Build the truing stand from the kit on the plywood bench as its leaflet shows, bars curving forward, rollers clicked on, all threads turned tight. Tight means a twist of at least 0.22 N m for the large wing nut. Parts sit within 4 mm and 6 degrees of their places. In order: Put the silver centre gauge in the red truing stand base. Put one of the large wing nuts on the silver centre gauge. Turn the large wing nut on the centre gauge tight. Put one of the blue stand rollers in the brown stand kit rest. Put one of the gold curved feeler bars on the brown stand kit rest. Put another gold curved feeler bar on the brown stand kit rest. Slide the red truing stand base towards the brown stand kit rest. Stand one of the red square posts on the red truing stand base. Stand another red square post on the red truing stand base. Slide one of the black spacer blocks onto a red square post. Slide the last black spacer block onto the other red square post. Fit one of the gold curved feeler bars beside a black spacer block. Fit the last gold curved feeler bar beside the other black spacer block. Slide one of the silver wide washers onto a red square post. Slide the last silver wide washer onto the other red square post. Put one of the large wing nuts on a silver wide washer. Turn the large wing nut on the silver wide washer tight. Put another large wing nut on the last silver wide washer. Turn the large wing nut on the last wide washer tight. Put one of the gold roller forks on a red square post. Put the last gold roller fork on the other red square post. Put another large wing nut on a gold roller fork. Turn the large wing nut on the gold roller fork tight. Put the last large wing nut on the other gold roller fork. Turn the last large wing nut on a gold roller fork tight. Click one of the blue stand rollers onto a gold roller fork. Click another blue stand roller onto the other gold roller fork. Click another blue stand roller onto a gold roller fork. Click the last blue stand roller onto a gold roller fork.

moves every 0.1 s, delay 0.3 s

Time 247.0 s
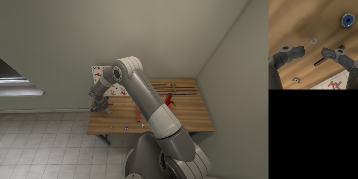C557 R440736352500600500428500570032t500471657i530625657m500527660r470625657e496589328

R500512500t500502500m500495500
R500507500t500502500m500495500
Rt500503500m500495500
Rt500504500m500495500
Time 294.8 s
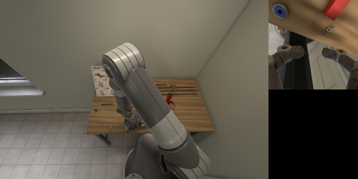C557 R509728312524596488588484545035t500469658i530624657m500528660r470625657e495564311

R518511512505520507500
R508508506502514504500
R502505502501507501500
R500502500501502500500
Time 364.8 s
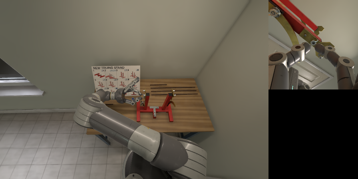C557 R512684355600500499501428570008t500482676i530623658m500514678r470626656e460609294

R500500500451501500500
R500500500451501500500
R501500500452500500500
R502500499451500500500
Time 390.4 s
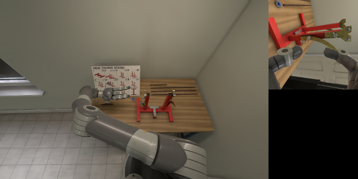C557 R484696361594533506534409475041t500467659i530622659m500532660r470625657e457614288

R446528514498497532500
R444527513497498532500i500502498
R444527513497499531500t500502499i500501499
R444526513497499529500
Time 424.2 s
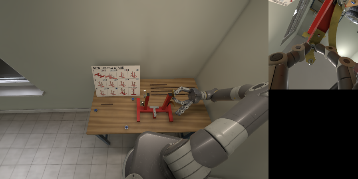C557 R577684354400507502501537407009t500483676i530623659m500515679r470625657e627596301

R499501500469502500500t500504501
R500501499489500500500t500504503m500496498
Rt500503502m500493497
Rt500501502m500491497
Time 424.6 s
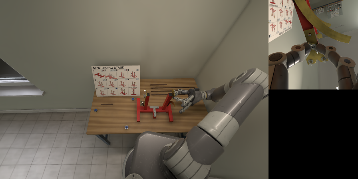C557 R577683354400507502495462408009t500484675i530623659m500516678r470625657e617592313

R498501499501500500500t500499500m500491498
R501500499517499500500t500498498m500492499
R505500500539497500500t500497496m500494500e522506477
R508501500551496500500t500496496m500498501e528510469
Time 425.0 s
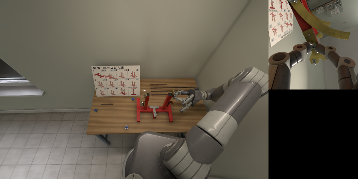C557 R577684354400507501496458409006t500485678i530623659m500514677r470625657e615593315

R510500500554496499500t500499498m500505502
R508500500554497499500t500501501m500507502
R505500500553497500500m500505501
R503500499553496500500m500502500
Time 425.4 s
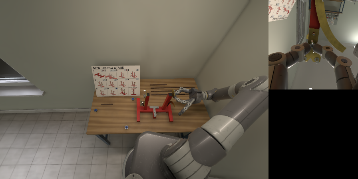C557 R580684354400507501500516401004t500481674i530623659m500509678r470625657e623595307

R502500500553497499500e519518470
R500500500553497500500m500500499
R500500500553496500500
R500500501553496499500
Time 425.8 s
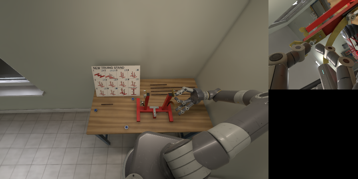C557 R582684353400507501506584445008t500483676i530623659m500514679r470625657e632602294

R500500500553497500500e511525472
R500500499553497500500
R500499500553496500500
R499499501553496500500
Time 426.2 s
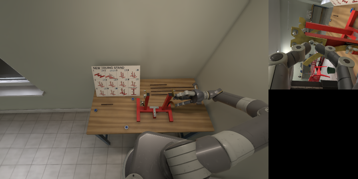C557 R582684354400508501508597524008t500483676i530623659m500514678r470625657e639611282

R496500501553496500500e503534478
R492500500537498500500
R487500499
R487501500486501500500
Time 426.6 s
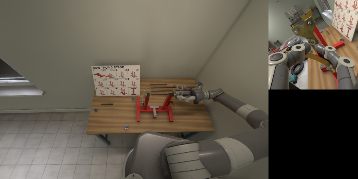C557 R582683354400507501504548588008t500483676i530623659m500514678r470625657e642623272

R494500500461502500500
R499500500448503500500e498469520
R500500500446504500500
R499500499446504500500t500501501
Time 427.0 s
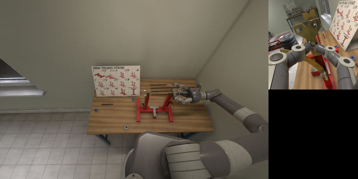C557 R577684354400507501504543590008t500483676i530623659m500515678r470625657e642628268

R499500500447504500500t500502501m500498500e491471525
R499500500447504500500t500503501
R500500500447504500500t500504500m500497500
R499501500446504500500t500505498m500496499e485478528
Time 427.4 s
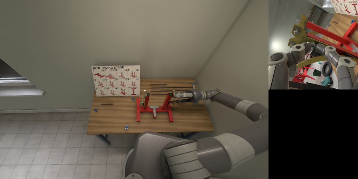C557 R577684354400507501507595529009t500482676i530623659m500515678r470625657e640614278

R499501500446504500500
R499501500447503500500t500501498m500500499
R499501500447503500500t500501497m500502499e481485528
R499501500446503500500t500502496m500503499
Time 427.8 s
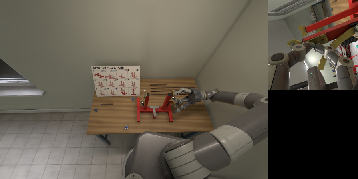C557 R577684354400507502505586449008t500482677i530623659m500514678r470625657e635603290

R499501499446504500500t500503497m500502500
R499501500447504500500t500504498m500500501
R499501500448503501500t500504500
R499501500463502501500t500504502m500497501e486500517
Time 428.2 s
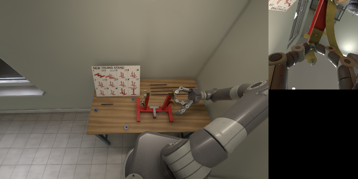C557 R577684354400507502500521402009t500482675i530623659m500515677r470625657e626596303

R499501500485500500500t500504503m500495500
Rt500503504m500492499
R499500499500500500500t500501503m500490497
Rt500500501m500489495
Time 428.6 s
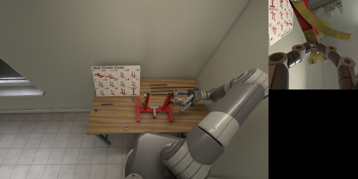C557 R577684354400508502495458409009t500485676i530623659m500517679r470625657e617593313

Rt500498497m500492496
R501501499511499500500t500493497m500494496
R505501499532497500500t500492497m500496497
R509501499548496500500t500492496m500499498
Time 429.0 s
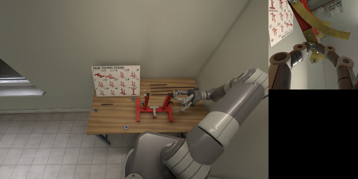C557 R577684354400508502495458409006t500484679i530623659m500514679r470625657e617592313

R509500500553496500500t500501498m500504501
R507500500554497500500t500505500m500505502e525514468
R506500500553497500500t500507501m500504502e523515468
R505500500553497500500t500505501e520517470
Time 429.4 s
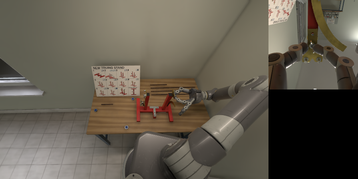C557 R580684353400507501500510400010t500476675i530623659m500510675r470625657e623595307

R502500500553497499500m500501501e518517471
R500500500553496499500
R500500500553496500500
R500500501553497500500e513525472
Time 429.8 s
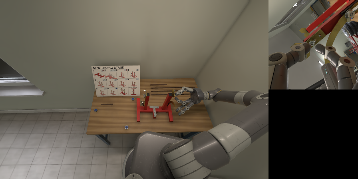C557 R582684353400507501505580440008t500482675i530623659m500514677r470625657e633602294

R500500500553497500500
R500500499553496500500
R500499500553496500500
R499500501553497499500e505530477
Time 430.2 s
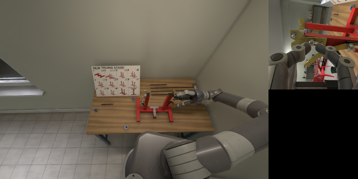C557 R582684354400507502507598518008t500483676i530623659m500515678r470625657e639611282

R497500500553497499500
R494500499543497500500e501526484
R488501500521498500500e500516492
R486500501494500500500
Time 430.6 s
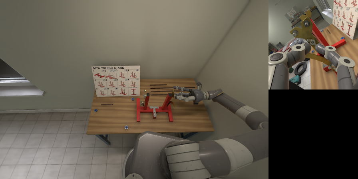C557 R581685354400507502505553585008t500483676i530623659m500515678r470625657e642625271

R492499500468502500500
R498500500451504500500
R500500500446504500500t500500501m500499500
R499500500446504501500m500498500e495472520
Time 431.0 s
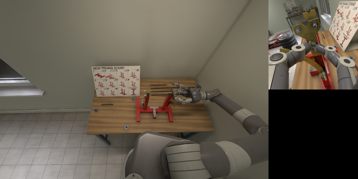C557 R577685354400507501504539592008t500483676i530623659m500515678r470625657e642631267

R499500500447504501500t500502500m500497499
R500500499447504500500m500496499
R500500500446504500500t500504499m500495499
R499500500447504500500t500505498m500495498e487477526
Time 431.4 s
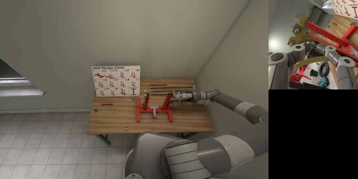C557 R577684354400507502507594535010t500482677i530623659m500515679r470625657e641617276

R499501500447503500500
R500501500447503500500t500501499m500501500
R499501500447504500500t500502499m500503501
R499501500447504500500t500503498m500505501e481485527
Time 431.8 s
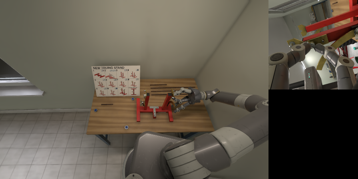C557 R577684354400507502505589455007t500482677i530623659m500513678r470625657e636605288

R499501500447503500500t500504498m500503500
R499501500447503501500t500504498m500500499
R499501500446503501500t500504499m500498500
R499501499457502500500t500503500m500495500e482496521
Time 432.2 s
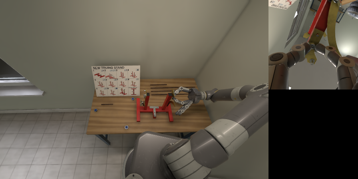C557 R577684354400507502500527404010t500483676i530623659m500516679r470625657e628596300

R499501500479501500500t500501501m500493499
Rt500500502m500490498
Rt500499501m500489496
Rm500488495
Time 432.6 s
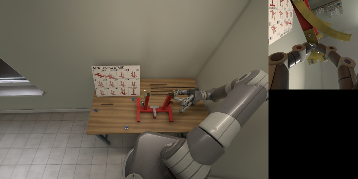C557 R577683354400508502495459409009t500484675i530623659m500517679r470625657e619593311

R499501499504499500500m500489495
R503501499523498500500t500500498m500491495
R507502500544497500500t500501497
R509501500553496500500t500502496m500500499
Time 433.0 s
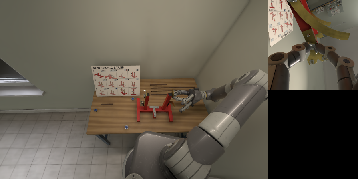C557 R577683354400507502496459409007t500483677i530623659m500513678r470625657e618593312

R509500500554496499500t500502498m500506502e525513468
R507500500554497499500t500500501m500507503
R505500499553497500500
R502499500553496500500t500499502
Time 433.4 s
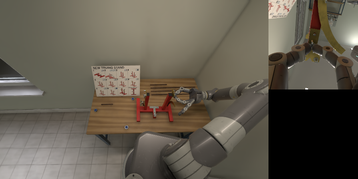C557 R580684354400507501501522402001t500484674i530623659m500508675r470625657e625596304

R501500500553496500500m500501501e517522470
R500500500553497500500
R501500500554497500500
R500500500554497499500
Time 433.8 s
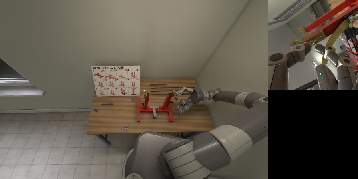C557 R582684354400507501506587450007t500483675i530623659m500514678r470625657e634604291

R499500500553497500500e509528474
R500499500553496500500
R500500500553496499500
R498500500553496499500e503531479
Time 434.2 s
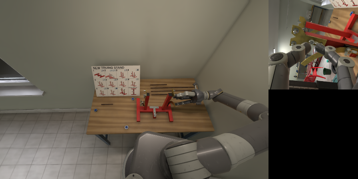C557 R582684354400507502508595531008t500483676i530623659m500515678r470625657e640614278

R495500500549496500500
R490500500530498500500
R486500500506500500500
R489500500478501500500
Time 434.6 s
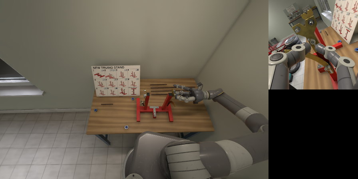C557 R581683354400507501505542591008t500483676i530623659m500515678r470625657e642627269

R496500500456503501500e499475516
R500500500447504501500e498471517
R499500500446504500500t500501500m500499499
R499500500446504500500t500502500m500498499
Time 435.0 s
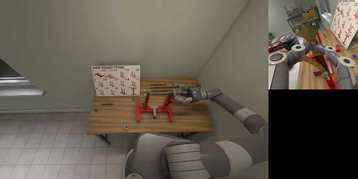C557 R577683354400507501504548588009t500483676i530623659m500515678r470625657e642629268

R499500500446504500500m500497498e492470524
R500501500446504500500t500504499m500496498
R500501500447504500500m500495498e488475527
R499501500447504500500
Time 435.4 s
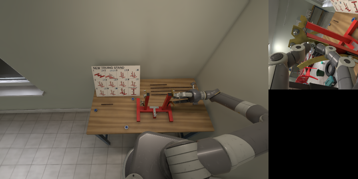C557 R577684354400507502507597524010t500482676i530623659m500515678r470625657e641616277

R499500500446503500500e485480527
R499501500447503500500
R499501500447504500500
R499501500447503500500t500501499m500503502
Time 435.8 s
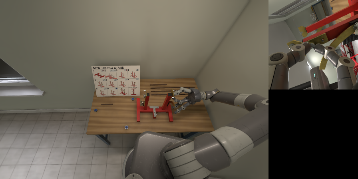C557 R577684354400507502505583444007t500482677i530623659m500513677r470625657e636604289

R499501500446503500500t500502499m500506503
R499501500446503500500t500502498m500507503e478491528
R499501499450503501500m500506502
R499501499470502501500m500502501
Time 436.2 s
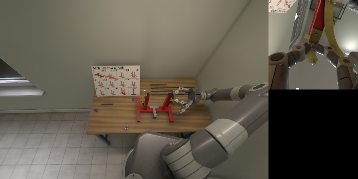C557 R577684354400507502499515401007t500483676i530623659m500513678r470625657e627596301

R499500500490500500500m500497499
Rt500501501m500493498
Rt500500502m500490496
R500501499503500500500t500499502m500489495
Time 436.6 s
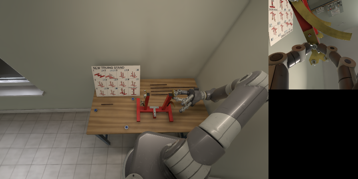C557 R577684354400507502495458409012t500484675i530623659m500520680r470625657e619593311

R503501499522499500500t500500502m500488495
R507501499543497500500m500488495
R509501499553496500500t500502499m500493497e526514469
R509500500555496499500t500502498m500500501e526516467
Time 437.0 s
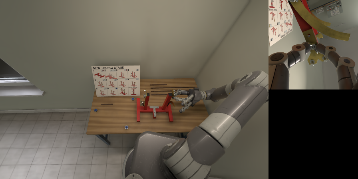C557 R577684353400507501496464407008t500482677i530623659m500514678r470625657e619593311

R507499501556497499500t500501498m500507503
R505500500555496500500t500500499m500508503
R503500500555496500500m500506502
R501500500555497500500t500499500e517523469
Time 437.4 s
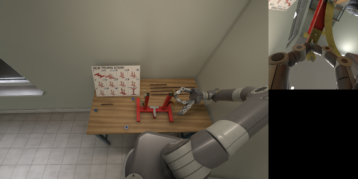C557 R581684353400508501502542409000t500484676i530623659m500507675r470625657e629599299

R500500500555497500500
R500500500555496499500
R500500500555496499500e510528473
R500500500555496500500
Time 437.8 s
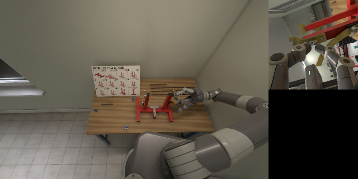C557 R582684353400507501506596473007t500484676i530623659m500514678r470625657e637608286

R500500500555496500500
R500499500554496500500
R498500500555496500500e501534479
R496500500552497500500
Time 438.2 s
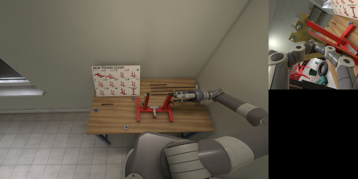C557 R582684354400507501507583555007t500483676i530623659m500514678r470625657e641620274

R491500500533498500500
R485500500510499500500
R488500501481501500500
R496500500458503500500e502477512
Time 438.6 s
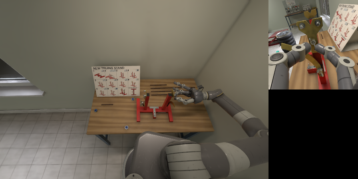C557 R580685354400507502503520598007t500483676i530623659m500514678r470625657e642635265

R500500499448504500500e501471515
R499500499446504501500t500501500
R499500500447504501500t500502500
R500500500447504500500m500497499e494470524
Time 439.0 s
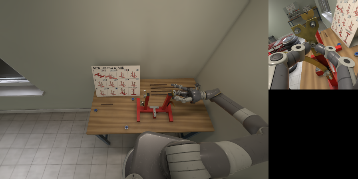C557 R577683354400507501505554584009t500482676i530623659m500515678r470625657e642629267

R500500500447504500500t500504499m500496499
R499501500447504500500t500505498m500495498e491474524
R499501500447503500500
R499501500446503500500t500502499m500498499
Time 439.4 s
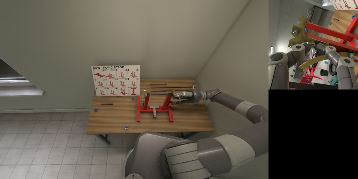C557 R577683354400507502507598517011t500482677i530623659m500516679r470625657e641616276

R499501500446503500500t500504499m500497499e484477528
R499501499448503500500t500506498m500495498
R499502499462502499500t500512496m500490497
R499504502479501499500t500517494m500486495
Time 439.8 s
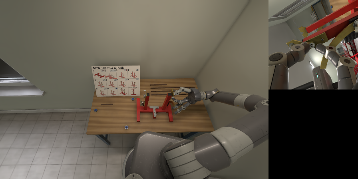C557 R577684354400507502504580440014t500480677i530623659m500517679r470625657e636605288

R499507502491500499500t500521491m500486494
hold
hold
hold
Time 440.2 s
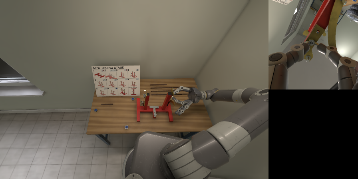C557 R577682354400506502501544410014t500480677i530623659m500518679r470625657e631598297

R500508503514499499500t500493503m500498500
R503508502528498498500t500488505m500497501e512515484
R510506503527498498500t500483507m500495501
R516503504518498499500t500482506m500493500
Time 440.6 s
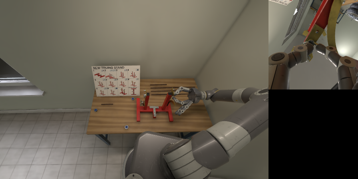C557 R577682354400506502501546411004t500489673i530623659m500516678r470625657e630598298

R517501504509499499500t500484505m500494499
R515501501t500500499m500500499
R511499499501500500500t500509496m500503499
R505500499t500512496m500504500
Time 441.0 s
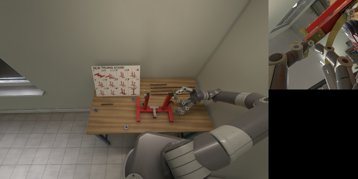C557 R582684353400507501504572431015t500473680i530623659m500512679r470625657e634603290

Rt500509497
R500500500
Rm500501500
hold
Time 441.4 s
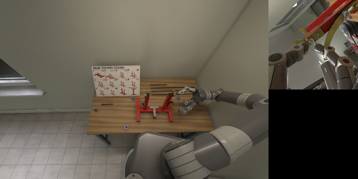C557 R586684353400507501504573432010t500479677i530623659m500513678r470625657e635605290

hold
hold
hold
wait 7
R495500501517499500500
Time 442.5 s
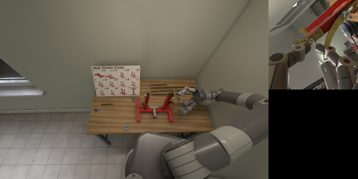C557 R586684353400507501504573432008t500483676i530623659m500514678r470625657e635605290

R490499503533498500500
R489500502539498500500e509514481
R489500501536498500500e509516480
R486500499522498500500
R485500500504500500500
